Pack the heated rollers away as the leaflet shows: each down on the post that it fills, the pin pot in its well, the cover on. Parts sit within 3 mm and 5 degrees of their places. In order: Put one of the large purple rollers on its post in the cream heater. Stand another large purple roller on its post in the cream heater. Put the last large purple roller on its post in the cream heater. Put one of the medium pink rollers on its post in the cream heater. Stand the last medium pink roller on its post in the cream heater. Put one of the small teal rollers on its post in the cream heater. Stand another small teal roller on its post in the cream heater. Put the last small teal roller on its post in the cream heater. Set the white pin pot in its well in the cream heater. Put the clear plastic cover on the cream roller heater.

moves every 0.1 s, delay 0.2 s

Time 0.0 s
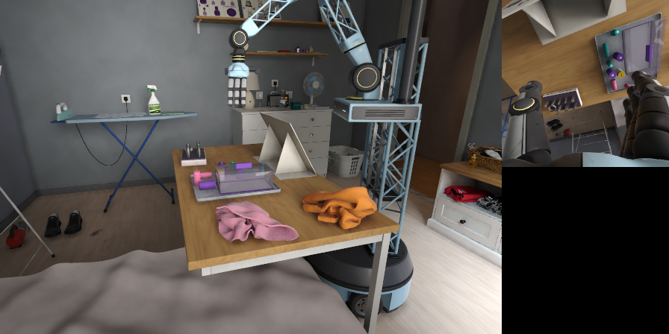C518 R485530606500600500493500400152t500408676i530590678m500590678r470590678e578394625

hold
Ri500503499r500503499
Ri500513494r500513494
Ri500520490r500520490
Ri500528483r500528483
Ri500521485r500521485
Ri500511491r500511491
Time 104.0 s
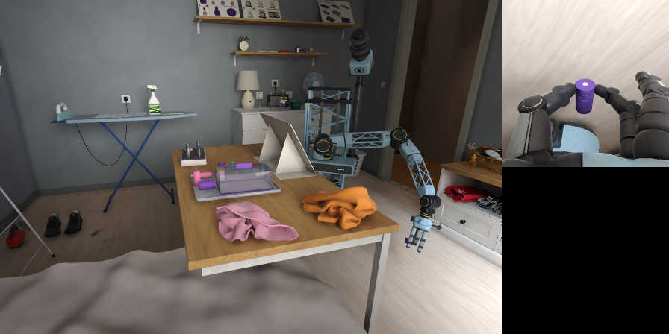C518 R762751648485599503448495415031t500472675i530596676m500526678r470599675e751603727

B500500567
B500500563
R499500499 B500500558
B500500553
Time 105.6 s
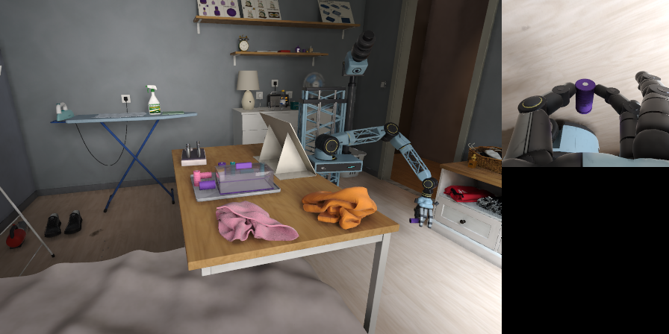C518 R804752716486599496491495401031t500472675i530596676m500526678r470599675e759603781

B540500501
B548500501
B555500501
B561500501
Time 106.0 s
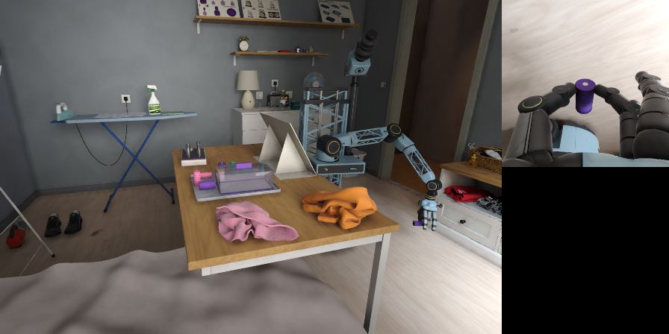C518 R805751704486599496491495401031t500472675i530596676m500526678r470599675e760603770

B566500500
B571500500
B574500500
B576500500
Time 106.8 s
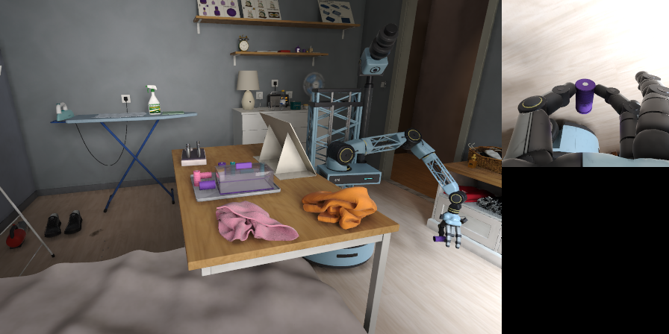C518 R811752651486599496491495401031t500472675i530596676m500526678r470599675e766603717

B569500500
B564500500
B558500500
B551500500
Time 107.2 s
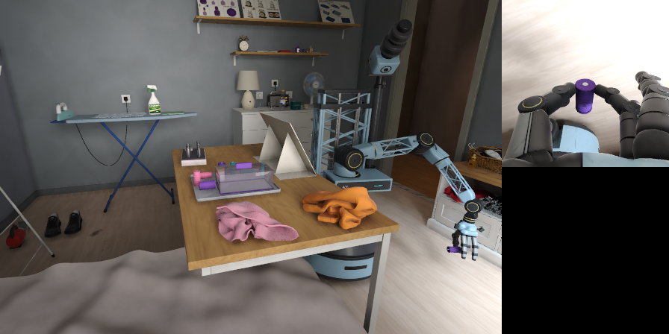C518 R814752621486599496491495401031t500472675i530596676m500526678r470599675e769603687

B544500500
B536500500
B528500500
B518500499
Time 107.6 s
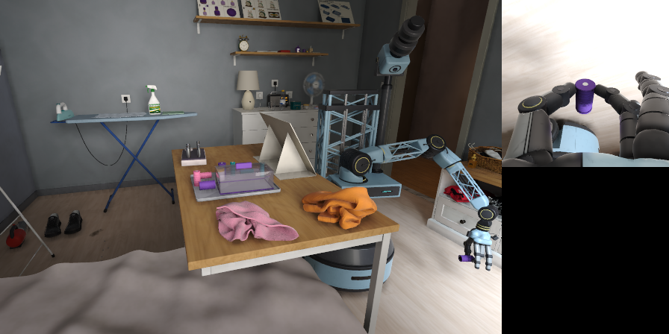C518 R816752602486599496491495401031t500472675i530596676m500526678r470599675e772603666

B509500499
B502500496
B500500489
B500500479
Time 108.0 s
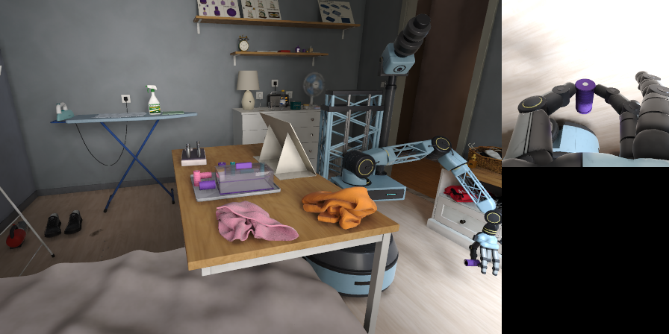C518 R817752592486599496491495401031t500472675i530596676m500526678r470599675e773603658

B500500469
R500499499 B499500460
B499500452
R499499498 B500500444
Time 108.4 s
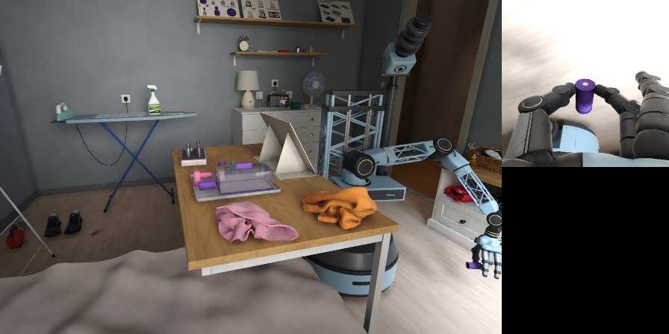C518 R815752586486599496487495401031t500472675i530596676m500526678r470599675e773603652

B500500437
B500500431
B500500426
B500500421
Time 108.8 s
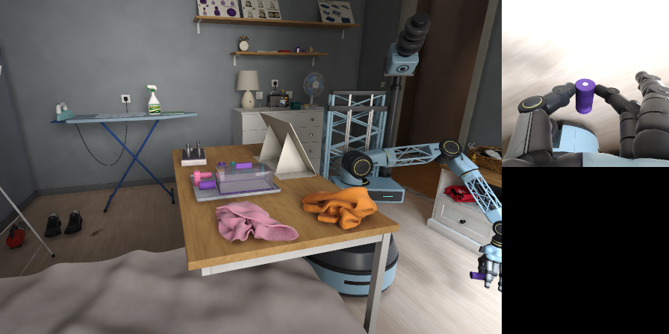C518 R803751559485599499471495404031t500472675i530596676m500526678r470599675e772603633

B500500418
B500499416
B500499416
B500499417
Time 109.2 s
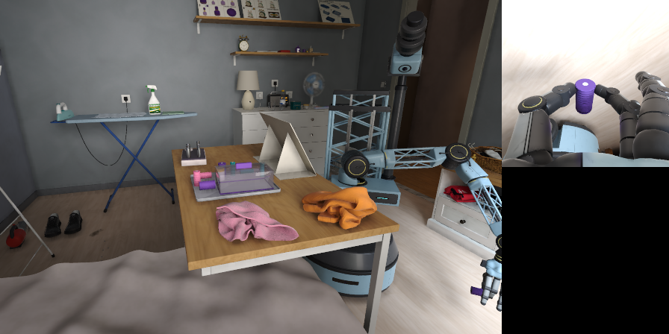C518 R780751529485599502452495413031t500472675i530596676m500526678r470599675e766603607

B500499419
B500499421
B500499425
B500499431
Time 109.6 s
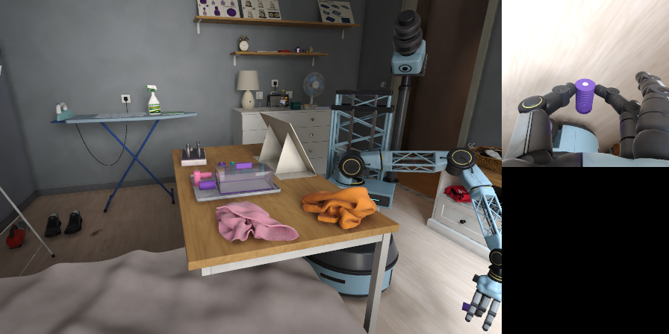C518 R749751502486599506433495426031t500472675i530596676m500526678r470599675e754603582

B500499437
B499499444
B499499451
R501500500 B500499460
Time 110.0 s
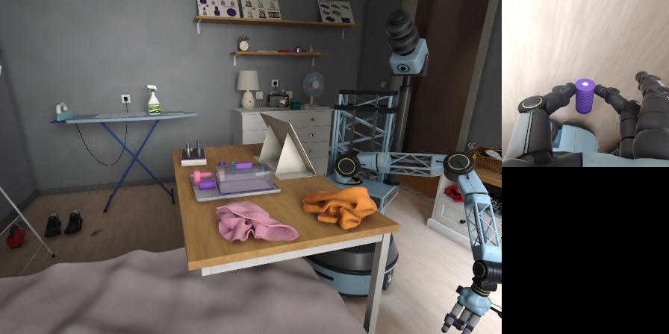C518 R722751487488599508421495439031t500472675i530596676m500526678r470599675e738603562

B500499469
R501500500 B500499479
R501499501 B500499489
R501499501
